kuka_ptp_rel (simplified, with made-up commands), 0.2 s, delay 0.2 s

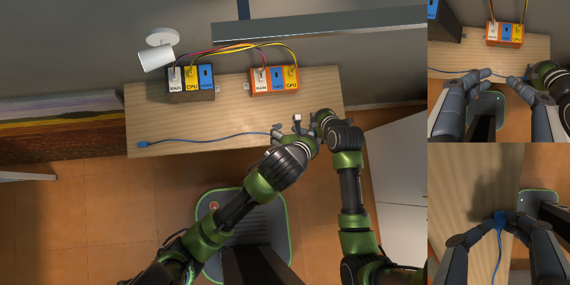R joints 3 -17 105 7 -50 168, 406 -226 856, -4 0 -100, -99 -11 4, 13, tips 0 -14 144, 12 16 146, -12 15 145. L joints -51 -8 125 7 -70 130, 387 -89 1057, 50 0 -87, 0 -100 0, 25, tips 0 22 145, 12 -21 147, -12 -21 147. Torso joints 762. Base. Camera 253 127 1952, 13 -1 -99, -9 -100 0

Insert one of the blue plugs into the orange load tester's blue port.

R: PTP_REL {A1 1.10, A2 0.94, A3 1.85, A4 3.32, A5 -4.13, A6 0.09}
R: GRIP(0.0)
R: SET_thumb({thumb_x 0.0, thumb_y -3.0, thumb_z 2.3})
R: SET_index({index_x 0.0, index_y 2.1, index_z 1.0})
R: SET_middle({middle_x 0.0, middle_y 2.2, middle_z 1.4})
L: PTP_REL {A1 0.60, A2 -0.10, A3 -0.18, A4 0.92, A5 0.75, A6 -0.41}
L: GRIP(25.1)
